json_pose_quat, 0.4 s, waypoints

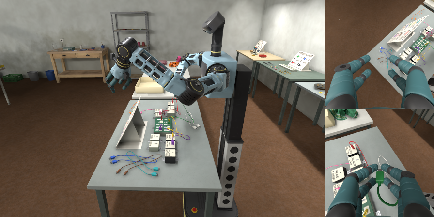R 238 -374 247, -29 -64 -72, -91 41 0, 5, tips 19 -11 131, 19 11 131, -19 15 132, -19 -15 132. L 575 361 593, 39 -40 -83, -71 -70 0, 40, tips 19 28 131, 19 -28 131, -19 -28 131, -19 28 131. Base. Camera 315 1235 888, 5 -90 -43, -100 -5 -2
{"right": {"position": [0.238, -0.374, 0.247], "rotation": [0.317, 0.502, -0.778, 0.205], "gripper": 0.005, "thumb": [0.019, -0.011, 0.131], "index": [0.019, 0.011, 0.131], "middle": [-0.019, 0.015, 0.132], "ring": [-0.019, -0.015, 0.132]}, "left": {"position": [0.575, 0.361, 0.593], "rotation": [0.113, 0.883, -0.368, 0.268], "gripper": 0.040, "thumb": [0.019, 0.028, 0.131], "index": [0.019, -0.028, 0.131], "middle": [-0.019, -0.028, 0.131], "ring": [-0.019, 0.028, 0.131]}, "base": [0.000, 0.000, 0.000]}

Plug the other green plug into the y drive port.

{"right": {"position": [0.293, -0.260, 0.243], "rotation": [0.194, 0.574, -0.783, 0.141], "thumb": [0.019, -0.010, 0.131], "middle": [-0.019, -0.017, 0.115], "ring": [-0.019, 0.020, 0.112]}, "left": {"position": [0.575, 0.362, 0.593]}}
